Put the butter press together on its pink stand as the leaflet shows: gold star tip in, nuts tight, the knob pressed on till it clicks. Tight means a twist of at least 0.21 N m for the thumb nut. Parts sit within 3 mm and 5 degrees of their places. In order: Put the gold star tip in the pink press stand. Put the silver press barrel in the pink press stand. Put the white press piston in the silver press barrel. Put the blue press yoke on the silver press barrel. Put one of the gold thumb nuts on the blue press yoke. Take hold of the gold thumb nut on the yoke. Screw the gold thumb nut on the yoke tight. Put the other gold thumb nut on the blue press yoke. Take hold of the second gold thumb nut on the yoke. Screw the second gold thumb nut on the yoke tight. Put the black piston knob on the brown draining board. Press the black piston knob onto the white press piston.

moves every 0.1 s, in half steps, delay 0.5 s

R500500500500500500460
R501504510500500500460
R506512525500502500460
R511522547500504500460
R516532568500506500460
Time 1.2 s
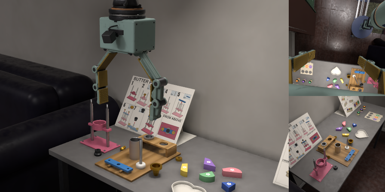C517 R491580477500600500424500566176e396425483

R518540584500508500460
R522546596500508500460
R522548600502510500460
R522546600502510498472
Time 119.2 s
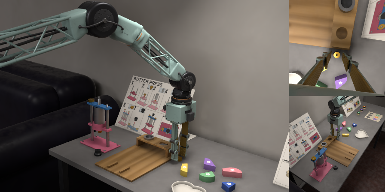C517 R543682623500600499566501575050e461531571

R500502500500500500460
R500500500500500500460
R500500500500500500460
R500500500500500500460
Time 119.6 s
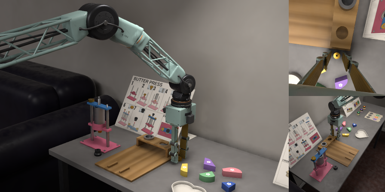C517 R543683623500600500566500575050e461531572

R500500500500500500463
hold
R500498500
R500486500
R500468500500498500500
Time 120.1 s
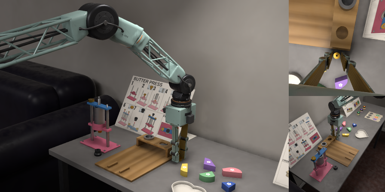C517 R543684623500600500566500575030e461531572

R498446500500486500500
R494428501500470500500
R485412506498454500500
R469406512498444502500
R452412519498440502500
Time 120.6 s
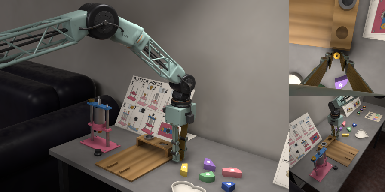C517 R543683623500600500566500575029e460530571

R438420521496440503500
R427430526496440503500
R419440530497438505500
R414450532497438505500
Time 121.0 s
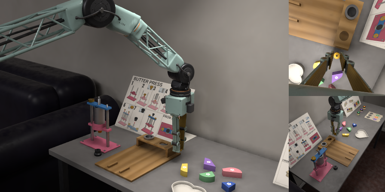C517 R541669623502600501550499586029e457519570

R412454533499438504500
R410456533499438504500
R412456533499438504500
R412456535497440505500
